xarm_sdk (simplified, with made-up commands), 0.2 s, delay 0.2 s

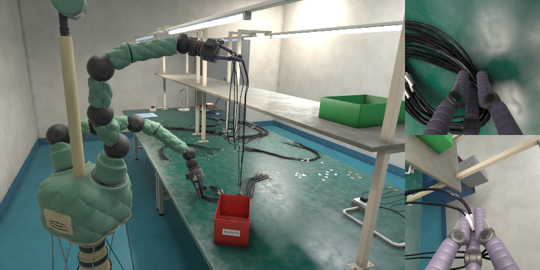R 200 -682 786, 11 -97 -22, 11 -21 97, 6. L 435 -428 20, -4 -36 -93, -79 59 -19, 13. Camera -936 -1028 807, 88 39 -28, 41 -91 2
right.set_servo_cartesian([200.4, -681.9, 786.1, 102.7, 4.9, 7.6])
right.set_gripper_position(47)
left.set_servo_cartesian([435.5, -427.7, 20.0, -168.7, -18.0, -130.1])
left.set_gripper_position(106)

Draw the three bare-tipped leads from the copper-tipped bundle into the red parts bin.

right.set_servo_cartesian([196.6, -684.6, 708.2, 115.5, 4.4, 8.4])
right.set_gripper_position(0)
left.set_servo_cartesian([433.9, -418.4, 31.0, -169.3, -17.5, -130.0])
left.set_gripper_position(385)
